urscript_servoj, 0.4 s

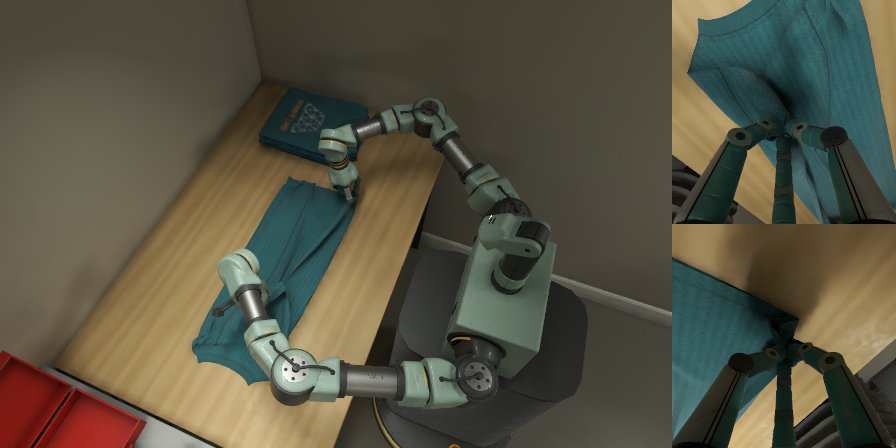R joints 103 44 -108 85 -109 111 3, 505 -300 55, -22 0 -98, -98 1 22, 3, tips 0 -5 147, 8 7 147, -10 6 146. L joints 102 27 -99 73 -114 109 10, 595 178 102, 0 0 -100, 100 0 0, 2, tips 0 10 146, 7 -4 146, -7 -4 146. Torso joints 266. Base. Camera 184 553 1297, 22 -50 -84, -93 -37 -3
servoj([1.7930, 0.7694, -1.8866, 1.4894, -1.8960, 1.9416, 0.0532]) # right
rq_move(250) # right
set_thumb([0.000, -0.005, 0.147]) # right
set_index([0.008, 0.007, 0.147]) # right
set_middle([-0.010, 0.006, 0.146]) # right
servoj([1.7761, 0.4672, -1.7227, 1.2696, -1.9938, 1.9080, 0.1725]) # left
rq_move(251) # left
set_thumb([0.000, 0.010, 0.146]) # left
set_index([0.007, -0.004, 0.146]) # left
set_middle([-0.007, -0.004, 0.146]) # left
set_torso([0.266])
set_base([0.000, 0.000, 0.0000])

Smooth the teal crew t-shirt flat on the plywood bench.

servoj([1.7711, 0.7362, -1.9026, 1.4210, -1.8866, 1.9506, 0.0065]) # right
rq_move(188) # right
set_thumb([0.000, 0.024, 0.125]) # right
set_index([-0.026, -0.014, 0.115]) # right
set_middle([0.023, -0.014, 0.116]) # right
servoj([1.7140, 0.4135, -1.7315, 1.1355, -2.0005, 1.8521, 0.1207]) # left
rq_move(189) # left
set_thumb([0.000, -0.018, 0.127]) # left
set_index([-0.027, 0.016, 0.114]) # left
set_middle([0.026, 0.015, 0.115]) # left
